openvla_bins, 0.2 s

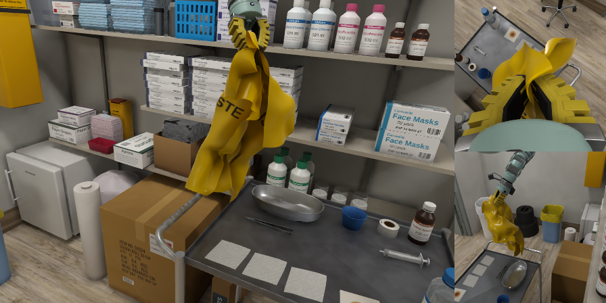R 55 -221 643, 18 96 -20, -93 10 -35, 0. Camera 1348, 6 -92 -39

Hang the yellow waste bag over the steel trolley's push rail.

125 132 132 127 126 128 1
